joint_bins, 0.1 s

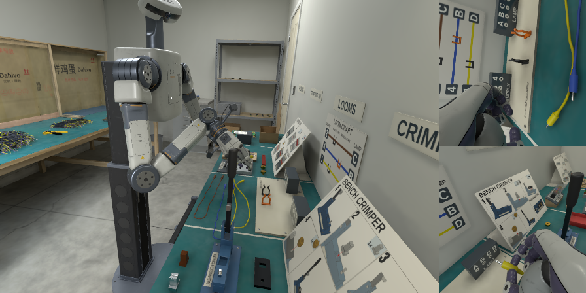R joints 4 11 -39 131 -41 -101 109, 463 -138 1025, 65 21 -73, 31 -95 1, 0, tips 18 36 106, 18 56 108, 6 45 63, -10 43 56, -22 42 50. L joints 12 33 -58 119 -20 -74 20, 444 131 879, 37 46 -81, -81 58 -4, 10, tips 17 -29 106, 18 -65 108, 6 -43 74, -10 -40 66, -21 -40 59. Torso joints 813. Base. Camera 476 -953 1333, -15 94 -31, 99 17 4

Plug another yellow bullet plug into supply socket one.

128 128 129 129 126 127 130 0 128 127 129 128 130 129 128 129 127 128 128 128 128 128 128 124 126 127 123 122 130 133 27 128 128 128 128 128 128 128 128 128 128 128 128 128 128 128 128 128 128 128
